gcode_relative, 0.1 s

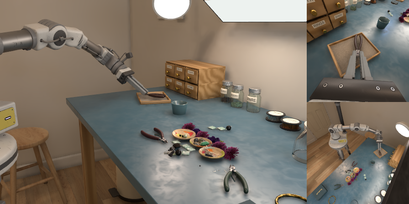R 339 641 34, 80 -11 -59, -14 -99 0, 10. Camera 746 -500 329, -29 92 -27, 95 30 -1

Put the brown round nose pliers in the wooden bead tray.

G91 G1 X-0.2 Y0.4 Z-3.1 A0.0 B0.1 C0.2 S0.0
